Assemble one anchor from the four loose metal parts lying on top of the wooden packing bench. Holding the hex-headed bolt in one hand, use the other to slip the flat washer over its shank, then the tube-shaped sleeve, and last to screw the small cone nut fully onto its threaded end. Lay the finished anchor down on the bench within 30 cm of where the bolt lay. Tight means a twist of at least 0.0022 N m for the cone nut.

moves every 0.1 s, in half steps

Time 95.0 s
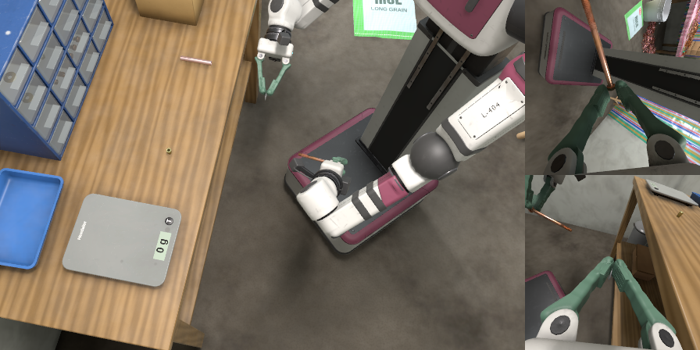C568 R508749405480540411402500522000e565691466 L554757361538568563512429569011e583688336

R496472474490504488500 L468486488504494516500
R492454460484506482500 L450476481506490526500
R487438448480508476500 L434466473508488536500
R481424438476508472500 L418456467508486544500
R477414430474506468500 L408446463509484552500
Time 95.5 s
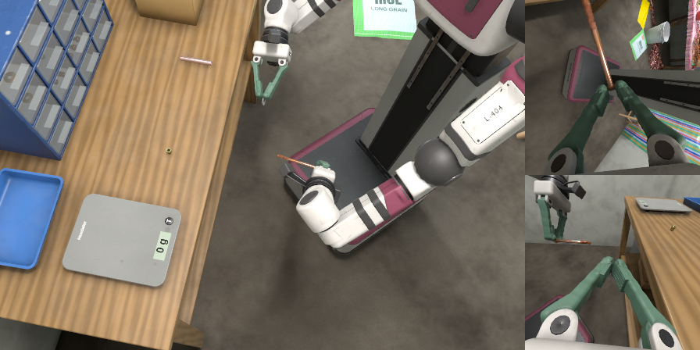C568 R505735393481530406406523526000e566692463 L539749355513571569526430567011e585687332

R471410428474500466500 L404440459507482556500
R467410430476496466500 L406436459503480556500
R463410432480494466500 L408434459501478558500
R459412434484492468500 L410432459499476558500
R457412436488492470500 L412428459497474558500
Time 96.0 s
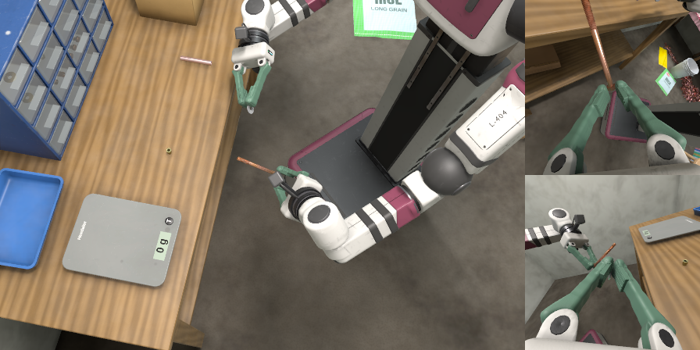C568 R496710374492514401418555515000e552694456 L513731343462563568546449572011e588687328

R455410440492492470500 L416424459497472556500
R455408444494494472500 L420420457497470556500
R457406448494496474500 L422416457495468554500
R459404450496498472500 L424414457493466552500
R461402448496500472500 L428412457491466550500
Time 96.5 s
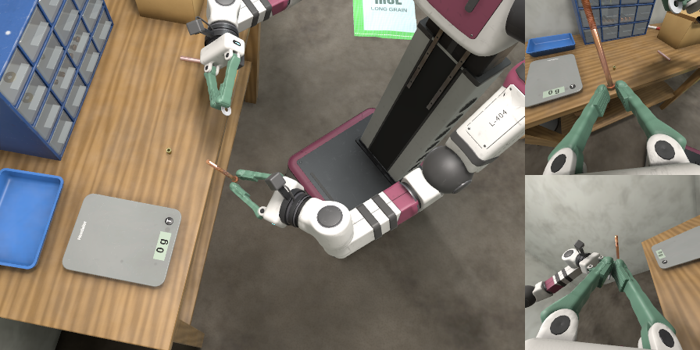C568 R484684358500509400436576507000e530691447 L490708331420534549543477587011e588688330

R463402446496504470500 L432410457488464546500
R463404444494508468500 L434408457488462540500
R463408438494510466500 L444416463490466534500
R465414430496510464500 L456430468492470528500
R467422420496510464500 L468446474494474520500
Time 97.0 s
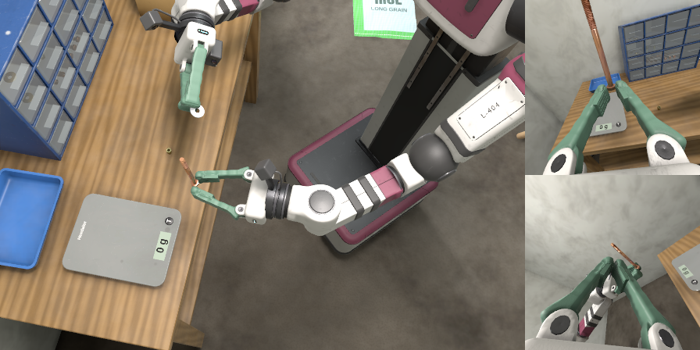C568 R473658341497505400462592506000e513683433 L474685320402506519519497598011e582687335

R471432412496510462500 L480462482496482512500
R477440408498510462500 L490480492498490506500
R485452414500510468500
R493482446500506480500
R498512480500502492500
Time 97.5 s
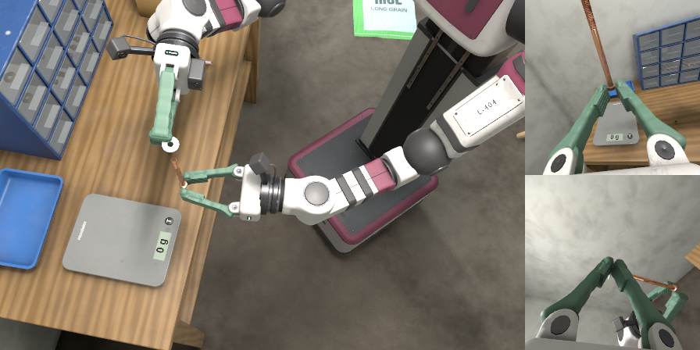C568 R468644319491505401491599506000e505672413 L471680317400500509509500600011e580686337

R498522498500502498500
R500518502 L500500502
R502510502
hold
hold
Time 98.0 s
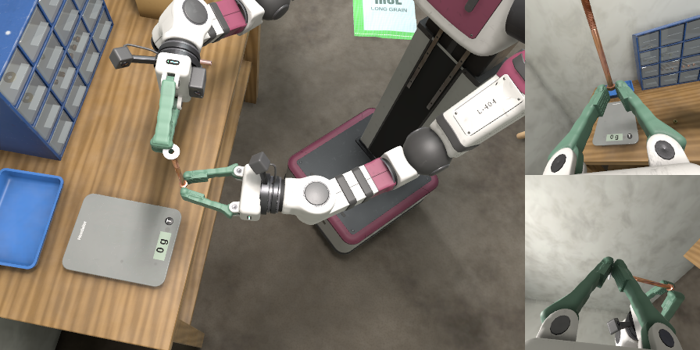C568 R468647319490505401492600506000e507673413 L471680318400500510510500600011e580686337

R500500500
hold
R500502500502500500500
R500504500506500502500
R500508500508500506500
R500510500508500506500
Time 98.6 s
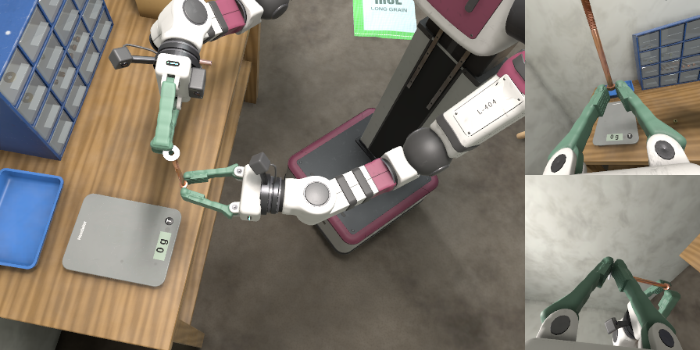C568 R468649319490508401490599509000e506673413 L471680318400500510510500600011e580686337

R500508500506500504500
R500504500506500504500
hold
R502500500
hold
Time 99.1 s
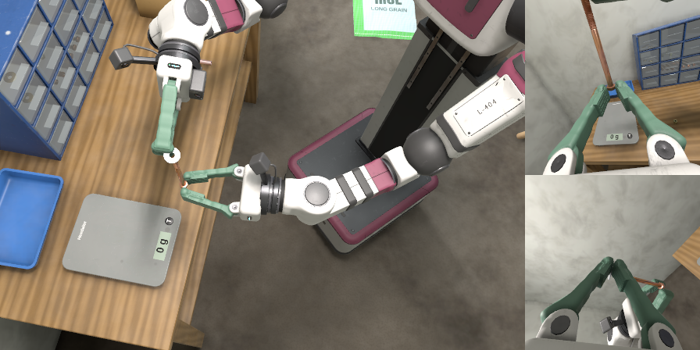C568 R468650318489512401487598513000e506672413 L471680318400500510510500600011e580686337

hold
R500502500
R500502500500500498500
R502504500
R502504500
R502504500
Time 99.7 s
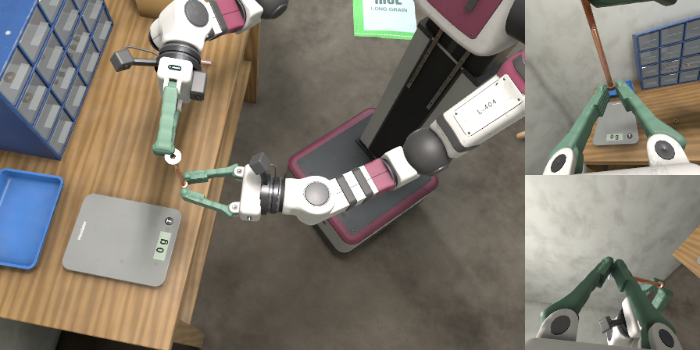C568 R468651318489512401488598513000e506673413 L471680318400500510510500600011e580686337

R502504500
hold
R500502500
hold
hold
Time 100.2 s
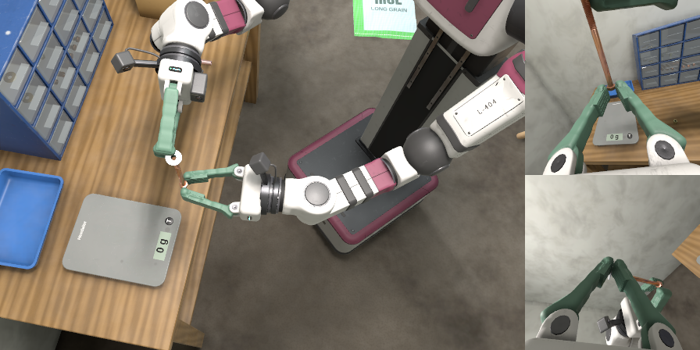C568 R468652318489512401488598514000e507673413 L471680318400500510510500600011e580686337

hold
R502500500
hold
R500502500
R500504500
R500504500
R500504500
hold
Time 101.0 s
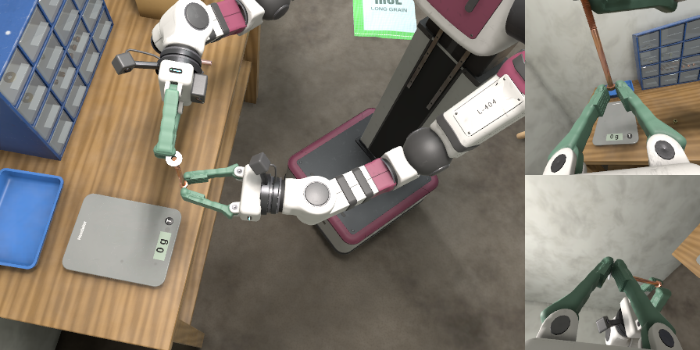C568 R468652318489512401488598513000e507673413 L471681318400500510510500600011e580686337

hold
hold
R502502500500500500510
R502502500500500500503
hold
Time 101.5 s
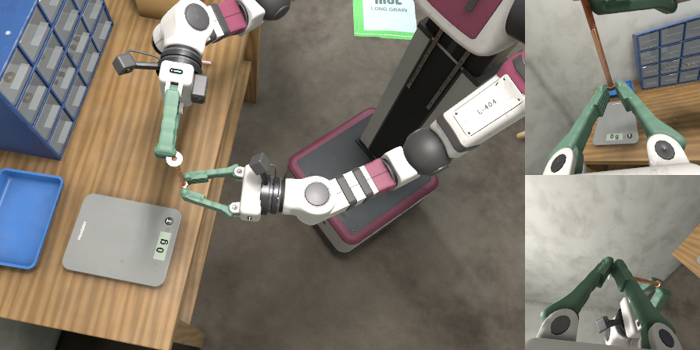C568 R468653318489512401488598513000e507674413 L471681318400500510510500600011e580686337

R500502500
hold
R500500500
hold
hold
R500500502
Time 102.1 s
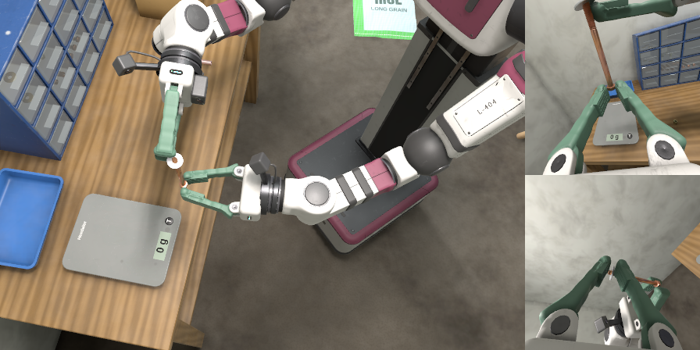C568 R468653318489512401488598513008e508674413 L471680318400500510510500600011e580686337

R498500502
R498500504
R496500506500500500516
R490500512
R484500520
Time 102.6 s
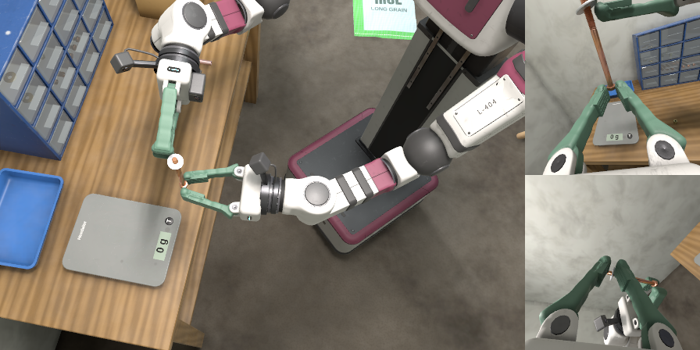C568 R467653320490512401488598513008e507673415 L471680318400500510510500600011e580686337

R474500532500500498500
R464504546496502496500
R465520558484512482500
R469536564472524468500
R469546568466530460500
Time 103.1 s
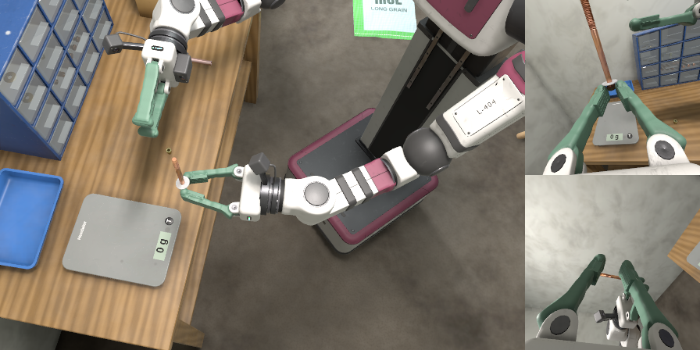C568 R458658333482503402503600503024e509678425 L471681318400500510510500600011e580686337

R469550570466534458500
R467552568468538460500 L500498500
R467554566470542460500
R469556564472544460500
R471556562476546460500
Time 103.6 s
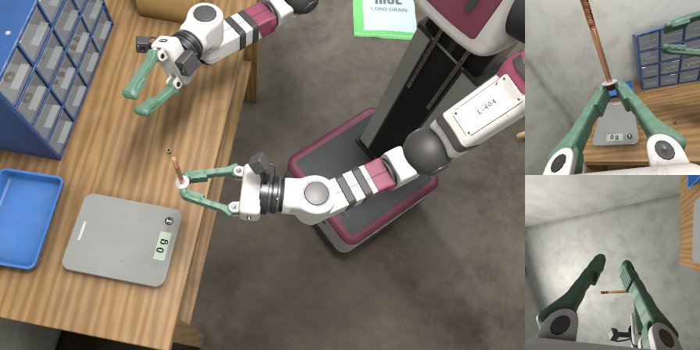C568 R449672353446489416534588467024e527690432 L471680318400500510510500600011e579686337

R475552560478546460500
R479548556478544462500
R484538544482536470500
R488526532488528478500e522504492
R490518528490524482500e522502484
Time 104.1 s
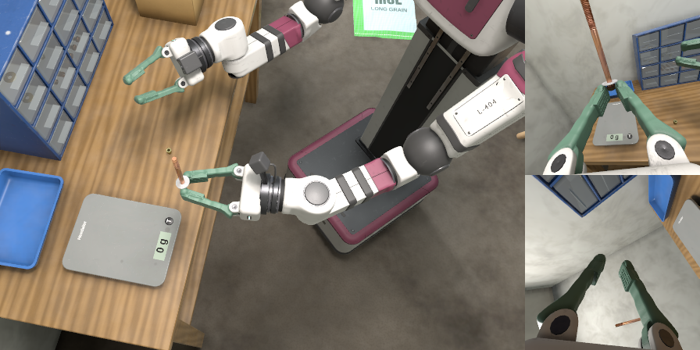C568 R443684366419498442542567439024e538694429 L471680318400500510510500600011e579686337

R492520526492520482500e526500474
R494528530492522478500
R492536546488534468500 L502500500
R491546560484542460500
R493550566484544456500
